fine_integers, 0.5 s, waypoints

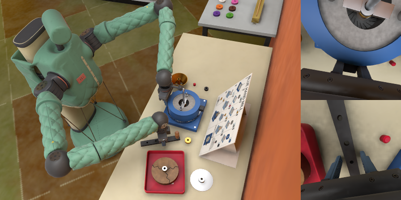R 780 -216 13, 0 0 -100, -51 86 0, 48. L 727 3 69, 3 0 -100, 1 -100 0, 28. Base. Camera 1124 -789 1288, -33 50 -80, 91 40 -12
78027,-21637,1286,8381,-30261,34,4795,72669,326,6879,-31401,-195,-500,2783,0,0,0

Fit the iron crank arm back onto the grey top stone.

78028,-21628,1316,8379,-30263,37,0,72721,312,6914,-31385,-195,-666,0,-5,8,1
